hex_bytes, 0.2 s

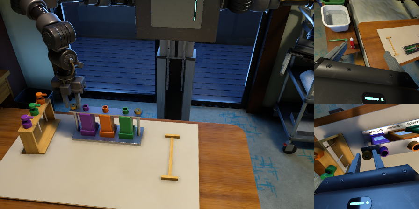R -321 663 853, -1 100 0, 100 1 -8, 34. L 467 473 759, -42 64 -65, -85 -3 53, 110. Base. Camera 820, 0 61 79, 100 -1 0

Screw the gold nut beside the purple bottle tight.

7FD7F78008007F92FBB01800800800800800800000800800800
